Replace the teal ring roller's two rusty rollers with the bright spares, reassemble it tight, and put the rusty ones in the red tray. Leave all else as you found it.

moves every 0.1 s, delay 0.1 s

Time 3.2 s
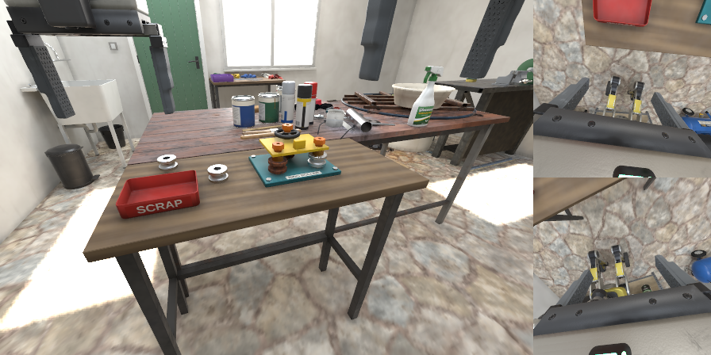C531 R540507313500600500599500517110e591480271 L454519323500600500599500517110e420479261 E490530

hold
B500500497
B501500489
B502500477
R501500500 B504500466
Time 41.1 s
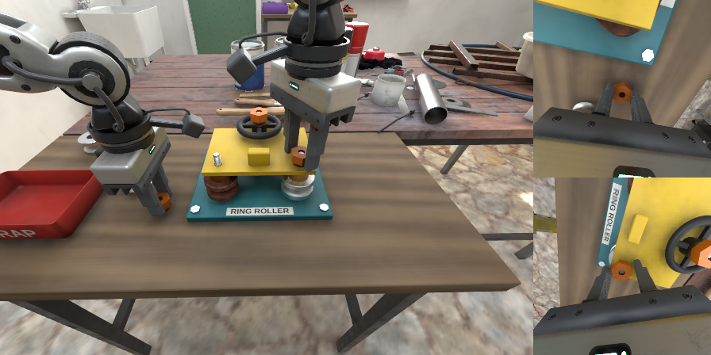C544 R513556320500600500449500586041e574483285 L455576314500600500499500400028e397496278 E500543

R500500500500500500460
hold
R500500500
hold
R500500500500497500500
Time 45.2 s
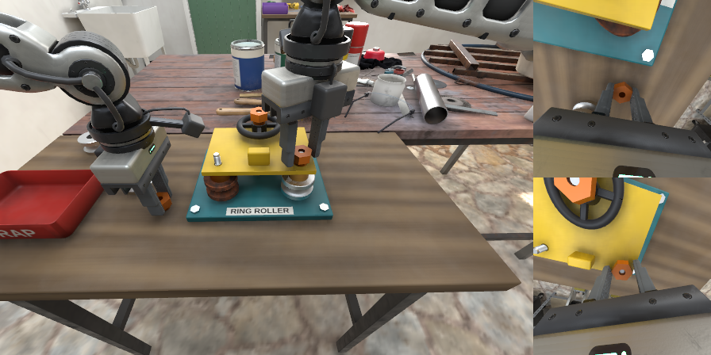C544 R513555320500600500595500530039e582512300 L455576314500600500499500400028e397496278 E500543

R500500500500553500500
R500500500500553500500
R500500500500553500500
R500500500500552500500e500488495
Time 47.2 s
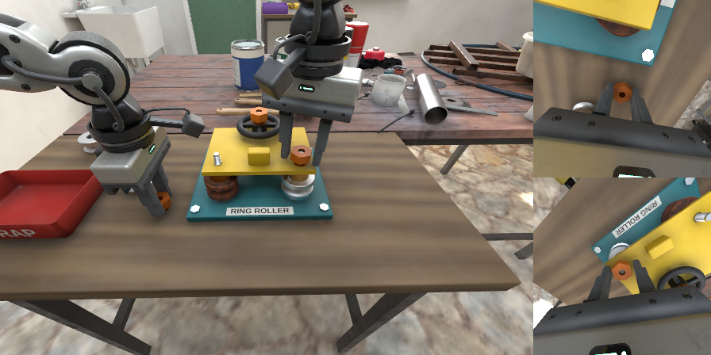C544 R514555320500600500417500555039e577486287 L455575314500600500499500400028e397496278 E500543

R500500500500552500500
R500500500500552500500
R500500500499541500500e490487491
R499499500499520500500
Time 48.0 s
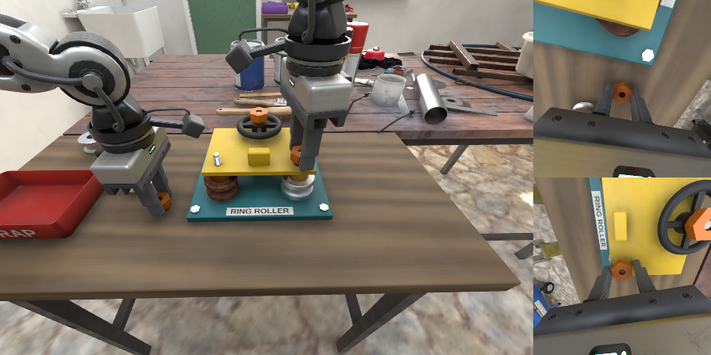C544 R514555320500600500479500598037e572480283 L455576314500600500499500400028e397496278 E500543

hold
hold
R500500500500488500500
R500500500500467500500
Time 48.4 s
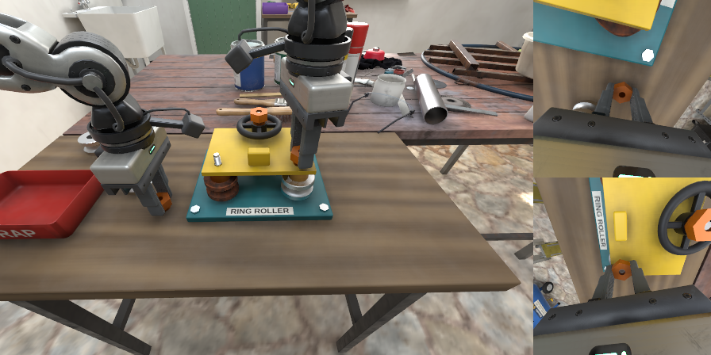C544 R514555320500600500472500596029e573481284 L455576314500600500499500400028e397496278 E500543

R500500500500453500500
R500500500501449500500
R500500500501449500500
R500500500500449500500
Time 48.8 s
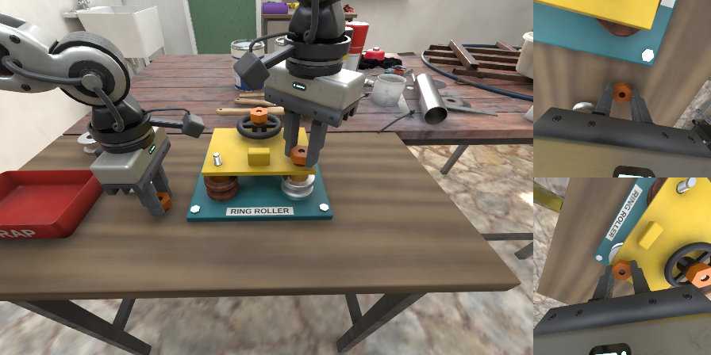C544 R514555320500600500414500552029e577487288 L455576314500600500499500400028e397496278 E500543

R500500500500448500500
R500500500500448500500e505511506
R500500500500448500500
R500500500500448501500
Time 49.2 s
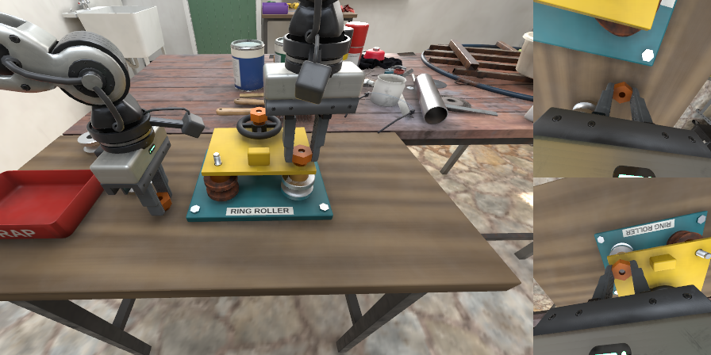C544 R514555320500600500403500475029e579493291 L455575314500600500499500400028e397496278 E500543

R500500500500449501500
R500500500500449501500
R500500500500448501500e503510505
R500500500500448501500
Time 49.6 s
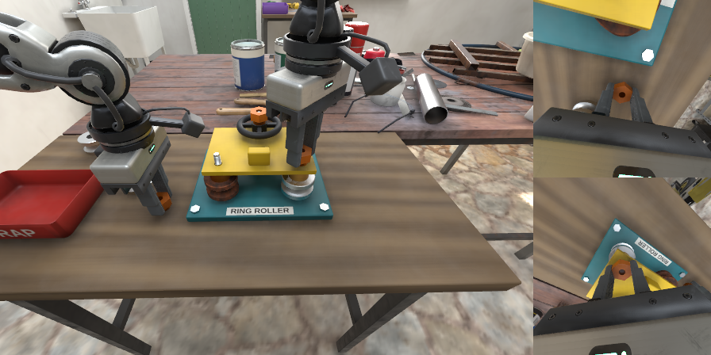C544 R514555320500600500449500414029e581498294 L455576314500600500499500400028e397496278 E500543

R500500500500448501500
R500500500500448500500
R500500500500449500500
R500500500500449500500e502508503
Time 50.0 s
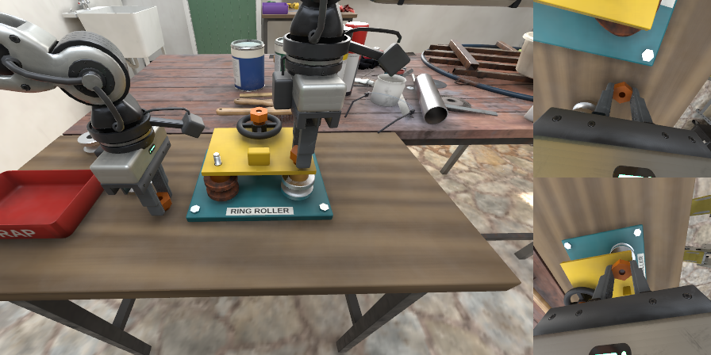C544 R513555320500600500525500403029e582504297 L455576314500600500499500400028e397496278 E500543

R500500500500448500500
R500500500500448500500
R500500500500448500500
R500500500500448500500e500508503
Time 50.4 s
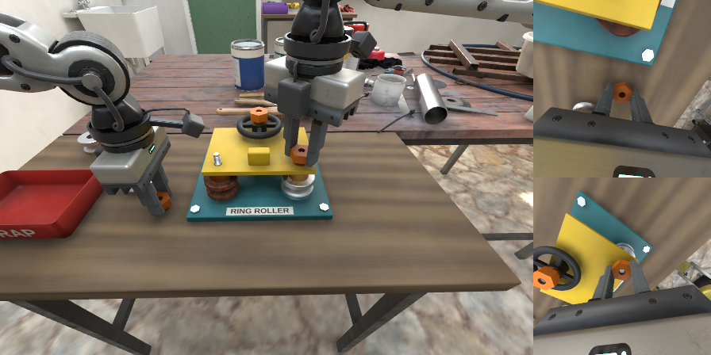C544 R513555320500600500586500450029e582508298 L455576314500600500499500400028e397496278 E500543

R500500500500448500500
R500500500500448500500
R500500500500449500500
R500500500500449500500e499507503
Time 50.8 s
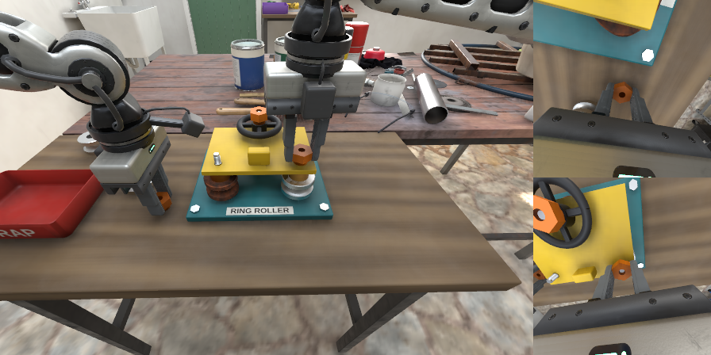C544 R514555320500600500597500526029e582512300 L455575314500600500499500400028e397496278 E500543

R500500500500448500500
R500500500500448500500
R500500500500460500500
R500500500500481500500
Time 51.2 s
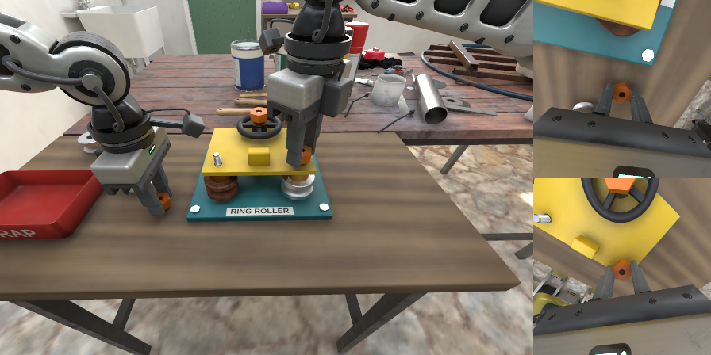C544 R513555320500600500556500583029e582515301 L455576314500600500499500400028e397496278 E500543

R500500500500495500500
hold
hold
R500500500500500500510
hold
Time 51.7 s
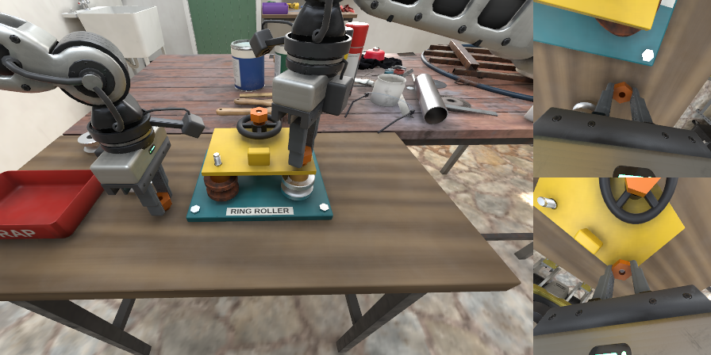C544 R513555320500600500552500585029e582516301 L455576314500600500499500400028e397496278 E500543

hold
hold
R500500500500512500500
R500500500500534500500e501492497
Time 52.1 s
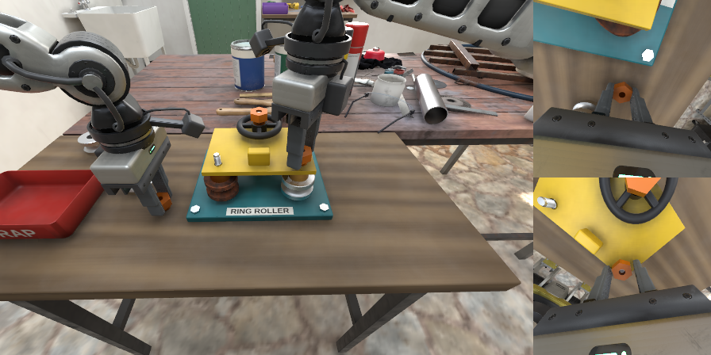C544 R513555320500600500554500584039e582515301 L455576314500600500499500400028e397496278 E500543

R500500500500548500500
R500500500500552500500
R500500500500553500500
R500500500500553500500e500488496
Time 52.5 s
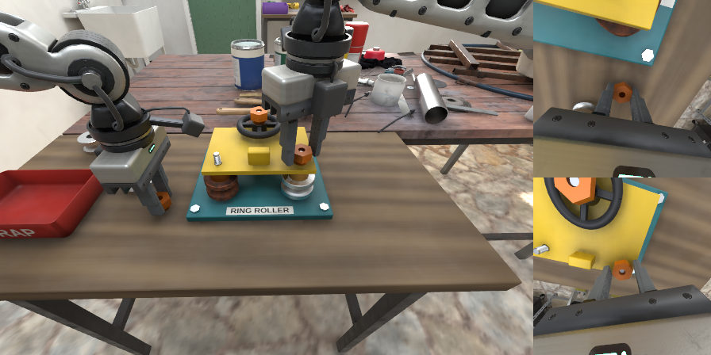C544 R513555320500600500596500528039e582511300 L455575314500600500499500400028e397496278 E500543

R500500500500553500500
R500500500500553500500
R500500500500552500500
R500500500500552500500
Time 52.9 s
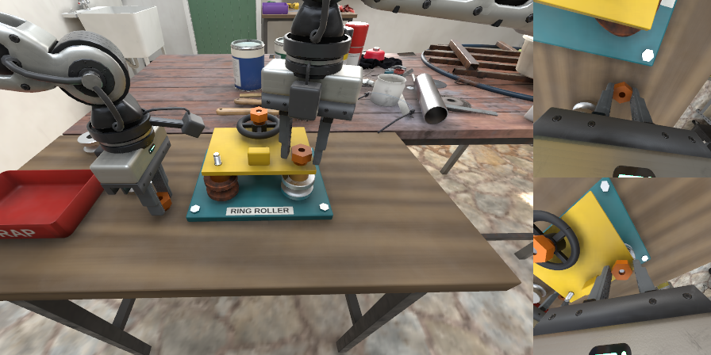C544 R513555320500600500587500450039e582507298 L455575314500600500499500400028e397496278 E500543

R500500500500553501500e500489495
R500500500500553501500
R500500500500553500500
R500500500500553500500
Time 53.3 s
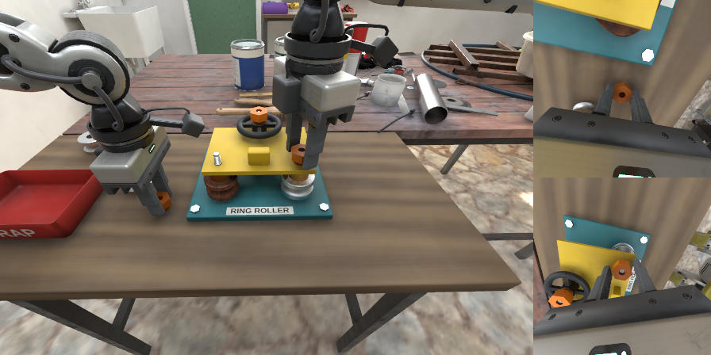C544 R514555320500600500524500403039e582503296 L455575314500600500499500400028e397496278 E500543

R500500500500553500500e498487494
R500500500500552500500
R500499500500552500500
R500500500500553500500
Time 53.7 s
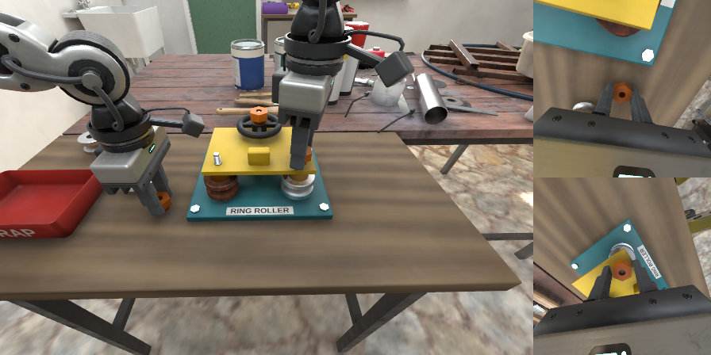C544 R513555320500600500447500415039e581497294 L455575314500600500499500400028e397496278 E500543

R500500500500553500500e496486493
R500500500500553500500
R500500500500553500500
R500500500500552500500
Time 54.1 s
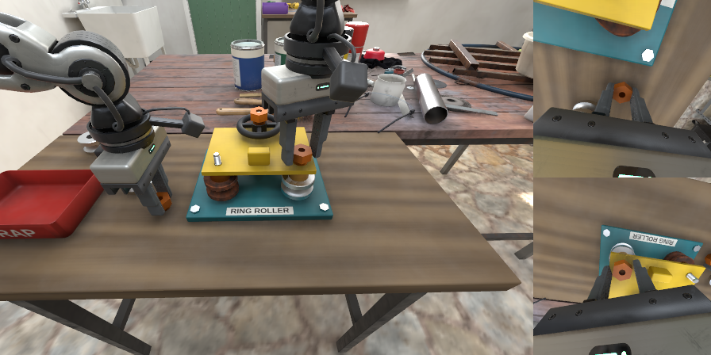C544 R514555320500600500402500480039e579492291 L455575314500600500499500400028e397496278 E500543

R500500500500552500500e494485491
R500500500500553500500
R500500500500553500500
R500500500500553500500
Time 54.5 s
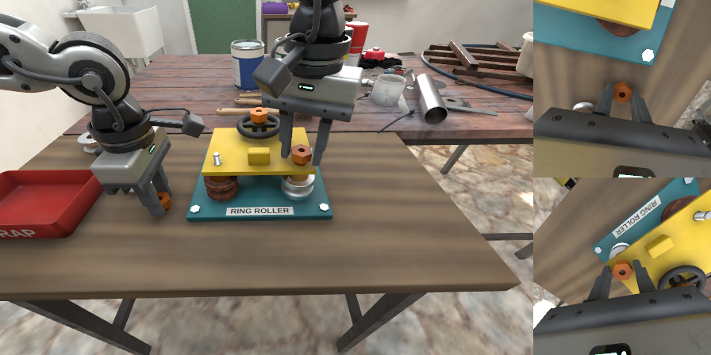C544 R514555320500600500417500556039e576486287 L455576314500600500499500400028e397496278 E500543

R499500500500540500500
R500499500500519500500
hold
R500500500
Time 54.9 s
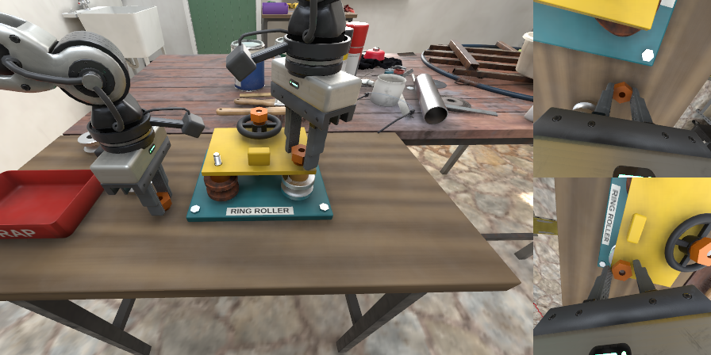C544 R514555320500600500452500588039e575483285 L455576314500600500499500400028e397496278 E500543

R500500500500500500461
hold
R500500500
hold
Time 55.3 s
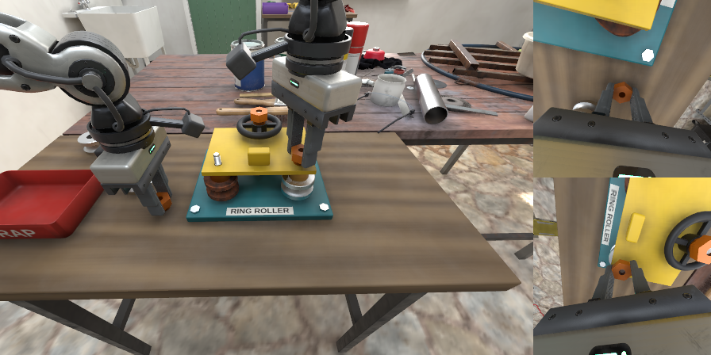C544 R514555320500600500453500588029e575483285 L455576314500600500499500400028e397496278 E500543

R500500500500487500500
R500500500500466500500
R500500500500452500500e507511507
R500500500500448500500
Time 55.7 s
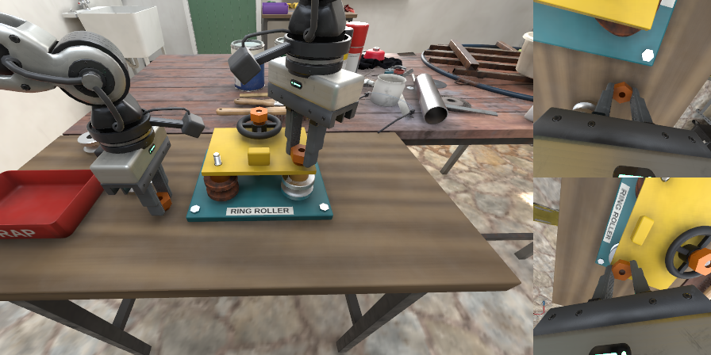C544 R513555320500600500426500567029e577486287 L455576314500600500499500400028e397496278 E500543

R500500500500447500500
R500500500500447500500
R500500500500447500500
R500500500500447500500e504511506
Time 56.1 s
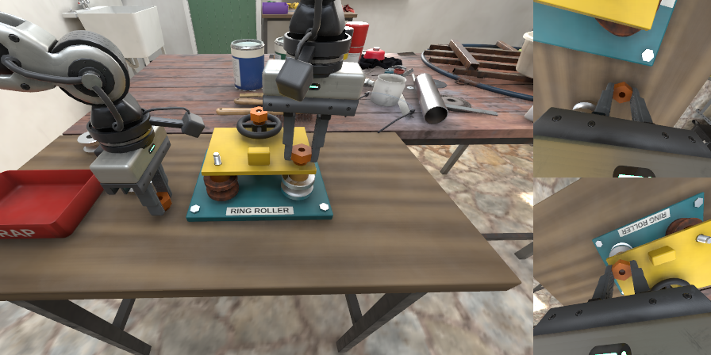C544 R513555320500600500400500493029e579493291 L455575314500600500499500400028e397496278 E500543

R500500500500447500500
R500500500500447500500
R500500500500448500500
R500500500500448500500
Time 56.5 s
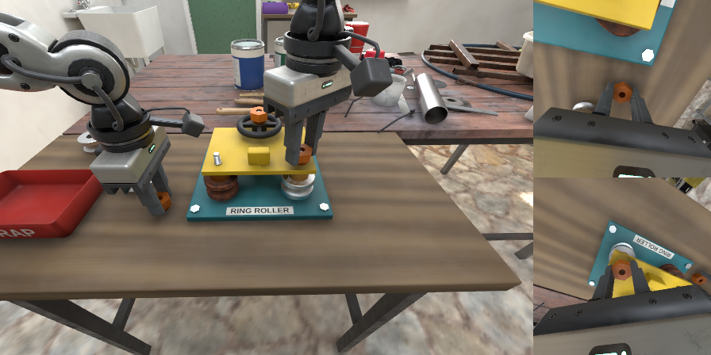C544 R513555320500600500436500423029e581498294 L455575314500600500499500400028e397496278 E500543

R500500500500447500500e502510505
R500500500500447500500
R500500500500447500500
R500500500500447500500e501509504
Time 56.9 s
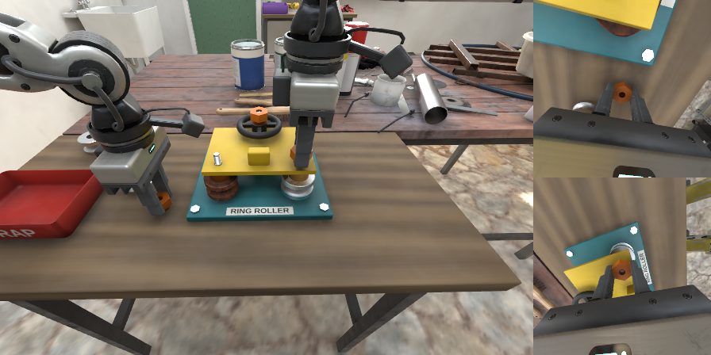C544 R513555320500600500511500401029e582503297 L455575314500600500499500400028e397496278 E500543

R500500500500447500500
R500500500500447500500
R500500500500447500500
R500500500500447500500e500508503
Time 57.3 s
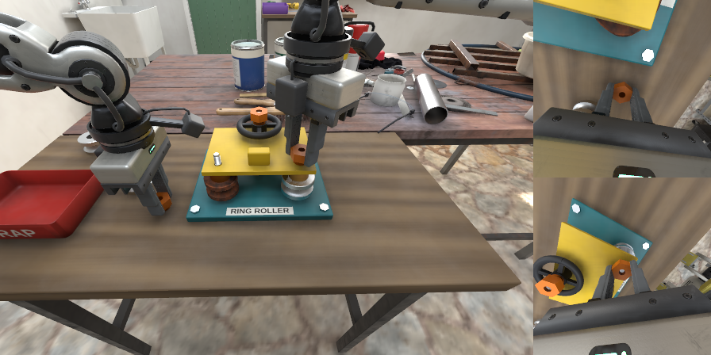C544 R513555320500600500579500439029e582508299 L455576314500600500499500400028e397496278 E500543

R500500500500447500500
R500500500500447500500
R500500500500447500500
R500500500500447500500e499507503
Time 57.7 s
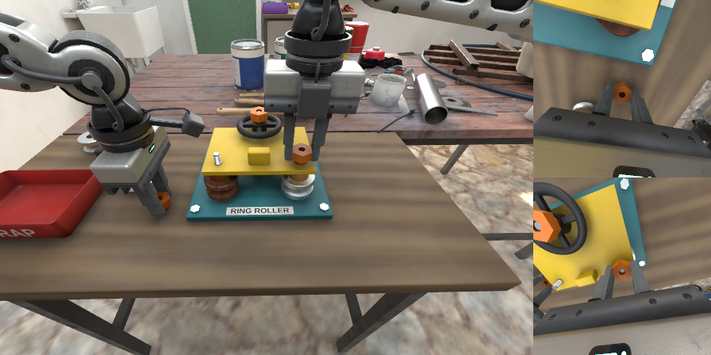C544 R513554320500600500599500515029e582512300 L455575314500600500499500400028e397496278 E500543

R500500500500447500500
R500500500500447500500
R500500500500459500500
R500500500500481500500
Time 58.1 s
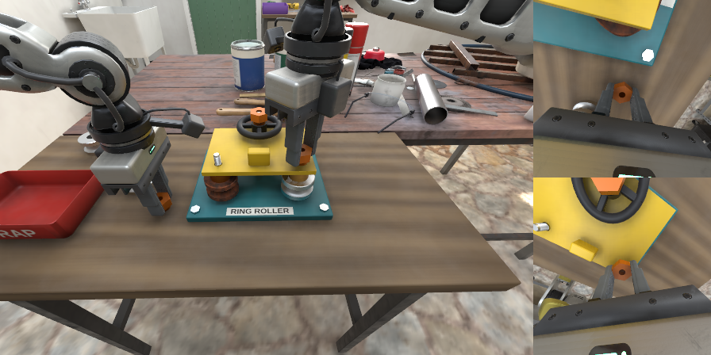C544 R513555320500600500559500581029e582515301 L455576314500600500499500400028e397496278 E500543

R500500500500495500500
hold
hold
R500500500500500500510 L500500500500500500512
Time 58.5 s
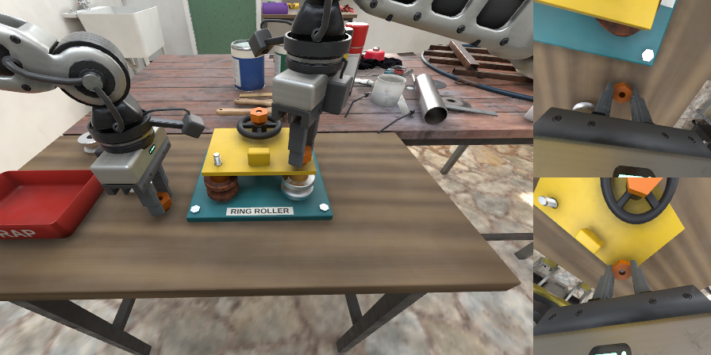C544 R513555320500600500551500586029e581516301 L455576314500600500499500400028e397496278 E500543

hold
hold
hold
R500500500500512500500 L500494500
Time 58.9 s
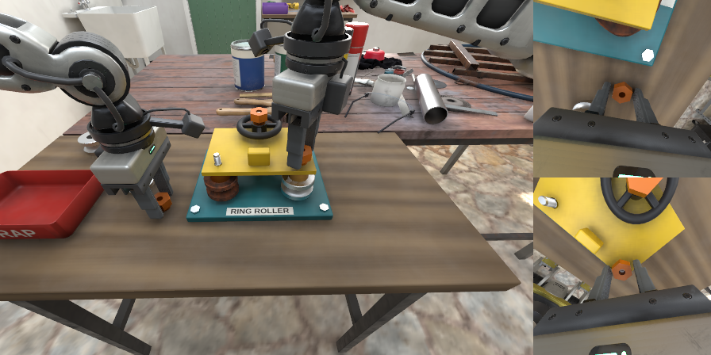C544 R513555320500600500551500586039e581516301 L455576314500600500499500400040e397496278 E500543

R500500500500532500500e501492497 L500482500
R500500500500545500500 L500479501500504500500
R500500500500549500500 L500487501500510500500
R500500500500550500500 L500494501500515500500
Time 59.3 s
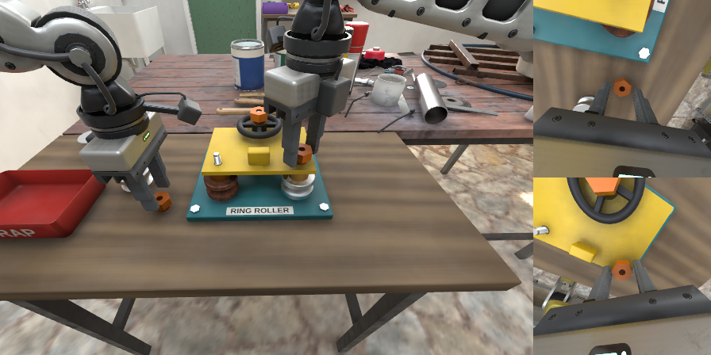C544 R513554320500600500586500551039e582512300 L455569314500600500495500400040e397494276 E500543

R500500500500550500500 L500496501500518500500
R500500500500550500500e501490496 L500496502500518500500
R500500500500550500500 L500496502499518500500
R500499500500550500500 L500496502500519500500
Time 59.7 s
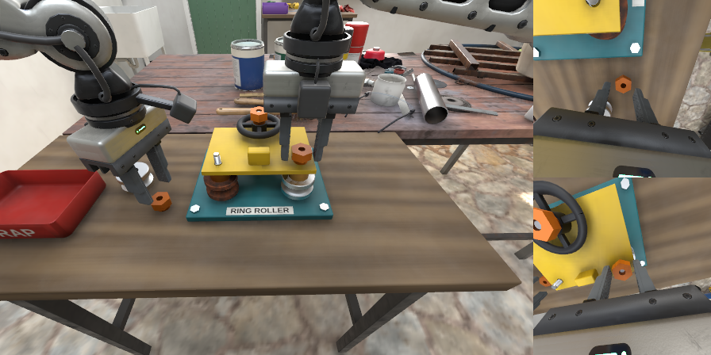C544 R513554320500600500597500477039e582508299 L455567314500600500468500405040e396496276 E500543

R500500500500550501500 L499497502500519500500
R500500500500550500500e502489495 L499496502500518500500
R500500500500550500500 L500496503500518500500
R500500500500550500500 L500496503500519500500
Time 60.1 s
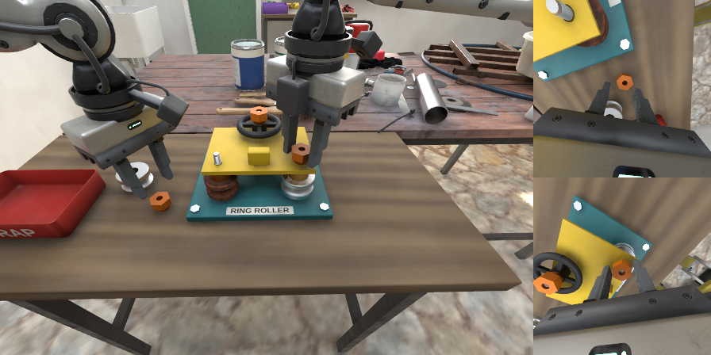C544 R514555320500600500554500416039e582504297 L455565315500600500443500418040e395497277 E500543

R500500500500549500500 L500497503500519500500
R500500500500549500500e499488495 L500496503500518500500e501500500
R500500500500550500500 L500496503500518500500e501499500
R500500500500550500500 L500496503500519500500
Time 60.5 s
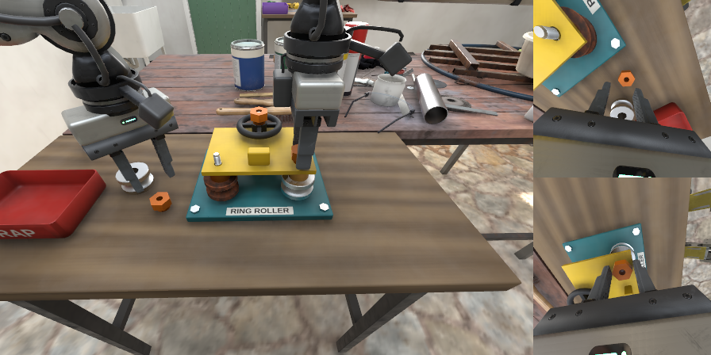C544 R514555320500600500482500402039e581500295 L455563317500600500422500438040e395498277 E500543

R500500500500550500500 L499497503500519500500
R500500500500550500500 L499497503500518500500
R500500500500550500500e497487494 L500497503500518500500
R500500500500550500500 L500497504500518500500
